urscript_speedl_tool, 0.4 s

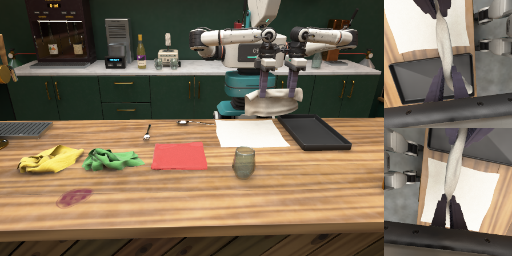R 321 377 1239, 0 100 0, 8 0 -100, 8. L 452 375 1244, -1 100 0, -5 0 100, 18. Base. Camera 1463, 0 40 91, 100 -1 0

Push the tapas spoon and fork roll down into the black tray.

speedl(in_tool([0.000, 0.000, 0.000, 0.00, 0.00, 0.00]), a=5) # right
rq_move(241) # right
speedl(in_tool([0.000, 0.000, 0.000, 0.00, 0.00, 0.00]), a=5) # left
rq_move(226) # left
set_base([0.000, 0.000, -0.027])
